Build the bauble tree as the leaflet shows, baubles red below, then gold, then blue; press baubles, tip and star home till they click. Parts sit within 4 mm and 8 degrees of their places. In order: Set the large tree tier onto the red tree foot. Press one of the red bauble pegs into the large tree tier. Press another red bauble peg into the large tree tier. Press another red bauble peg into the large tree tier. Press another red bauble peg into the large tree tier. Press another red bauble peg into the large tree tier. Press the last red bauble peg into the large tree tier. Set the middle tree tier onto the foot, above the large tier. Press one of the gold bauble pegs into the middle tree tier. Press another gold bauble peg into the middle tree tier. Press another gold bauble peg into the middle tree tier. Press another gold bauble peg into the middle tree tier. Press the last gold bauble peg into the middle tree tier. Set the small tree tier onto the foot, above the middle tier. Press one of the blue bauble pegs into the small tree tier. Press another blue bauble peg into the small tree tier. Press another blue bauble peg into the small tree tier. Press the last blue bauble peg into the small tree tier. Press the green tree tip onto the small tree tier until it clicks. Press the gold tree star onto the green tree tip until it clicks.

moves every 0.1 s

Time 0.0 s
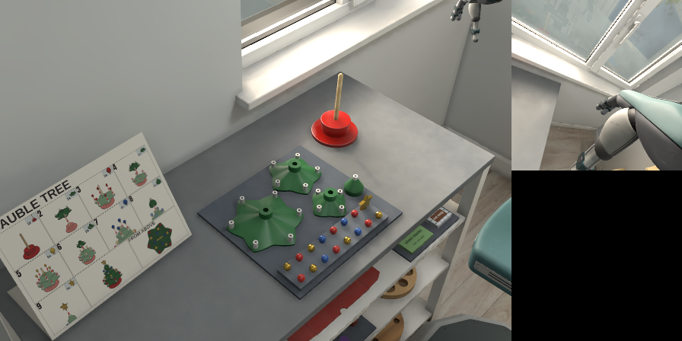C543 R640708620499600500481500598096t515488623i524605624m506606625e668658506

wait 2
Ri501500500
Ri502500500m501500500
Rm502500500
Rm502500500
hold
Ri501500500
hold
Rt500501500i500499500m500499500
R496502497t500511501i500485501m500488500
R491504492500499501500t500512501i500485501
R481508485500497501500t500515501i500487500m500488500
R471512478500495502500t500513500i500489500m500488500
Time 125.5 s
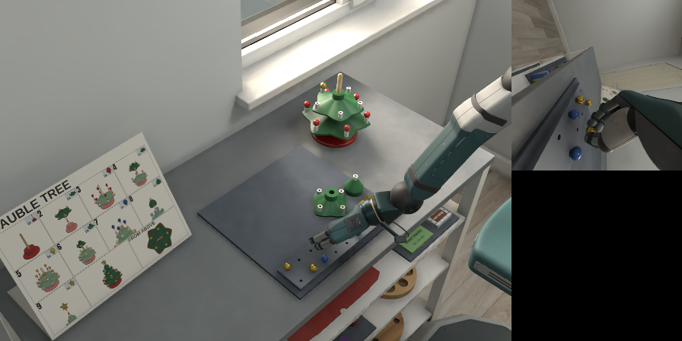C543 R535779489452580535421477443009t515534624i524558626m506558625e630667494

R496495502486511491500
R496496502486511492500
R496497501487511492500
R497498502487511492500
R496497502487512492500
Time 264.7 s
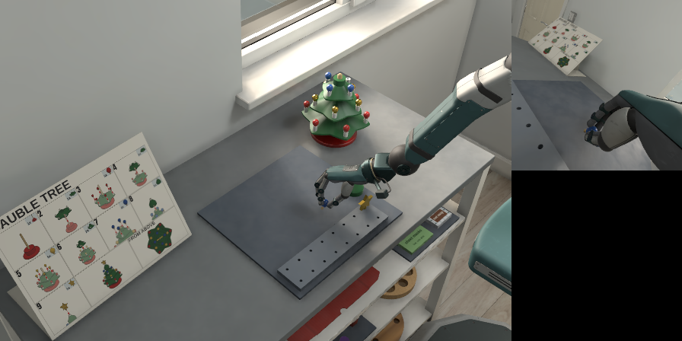C543 R542779522468594493413473541008t516536624i524557626m506561626e634666506

R506498491513487495500
R506498491513487495500
R506498490513487496500t499514495i499492497
R507498490513486496500
R507498491513486496500
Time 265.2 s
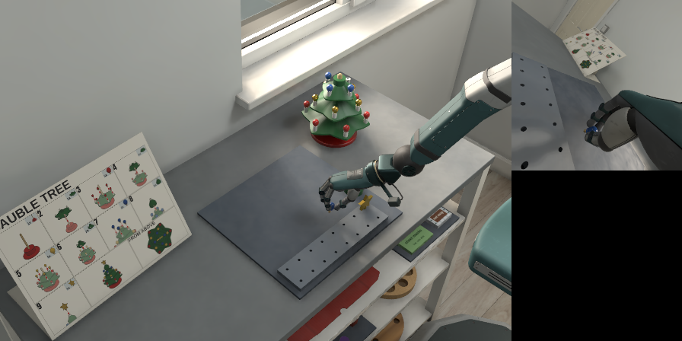C543 R546779518475596510404474512008t515535624i525556625m506561626e637664504

R507498491513486496500
R507499491513486496500
R507499491513486496500
R507499491512486496500
R507499490512486496500
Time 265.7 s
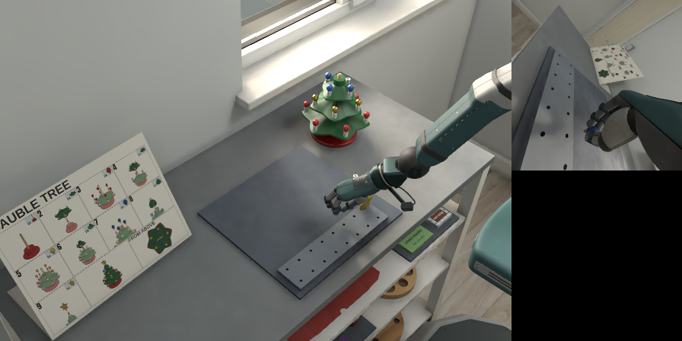C543 R549778515478594527403482483008t515535624i525556625m506561626e641662502

R507499491512486496500
R507500491512486497500
R507502491512486497500
R507505492511488497500
R505509495507491498500
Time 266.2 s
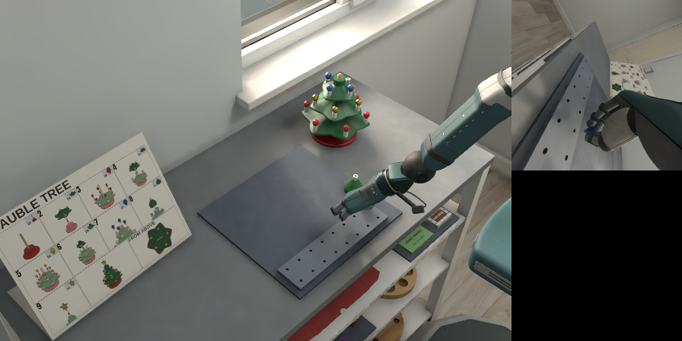C543 R553778511475588540409493460008t515535624i525556625m506561626e643662500

R503511497504495499500
R501507498
R500502499500499500500
hold
hold
R500500500500500500500
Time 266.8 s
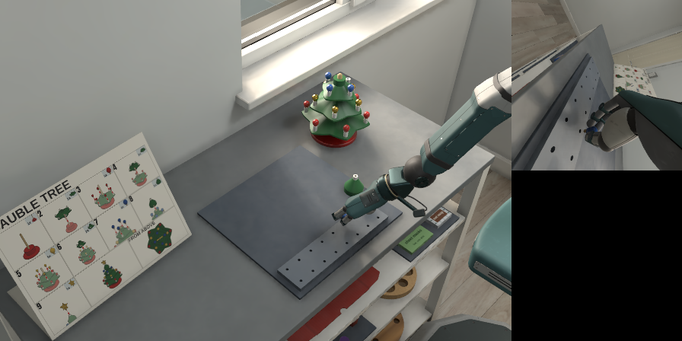C543 R553781510474587542411495455008t515535624i525556625m506561626e641662500

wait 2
R500504501500500501500
R500508501
R500509501
R500507500
R501505500t501515495
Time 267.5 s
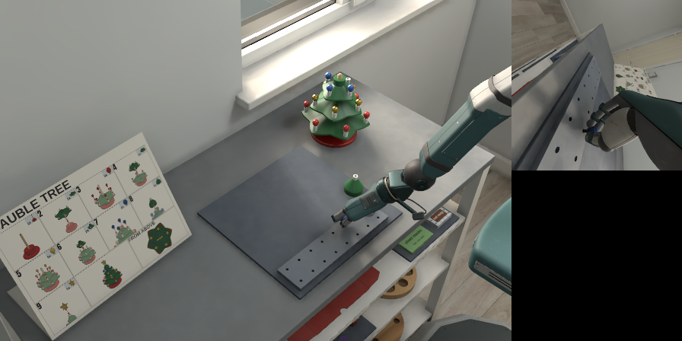C543 R553783511473586542411494455008t514535624i524556625m506561626e638663500

Rt501517494i498493497m500490496
Rt502519493i498492497m500489496
Rt502520493
Rm500489495
R500501500
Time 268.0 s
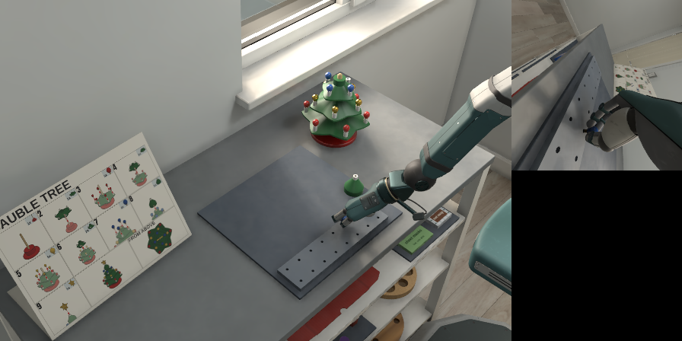C543 R553784511473586542411494455007t514536624i524555625m506561626e638663500

R500498500
R500495500
R500493500t501517494i497493497m499490496
Rt501514495i498495498m499492497
R500498500
